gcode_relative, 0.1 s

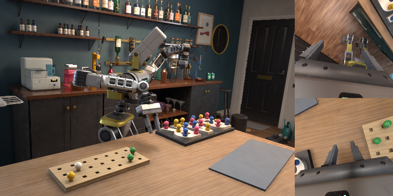R 336 -487 110, 43 -30 -85, -57 -82 1, 36. L 314 254 284, 0 0 -100, 0 -100 0, 110. Base. Camera 619 -1512 473, -30 93 -20, 95 31 6

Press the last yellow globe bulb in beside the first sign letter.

T1 G91 G1 X-10.2 Y-22.4 Z-0.1 A-0.1 B-0.1 C-2.9 S36.5
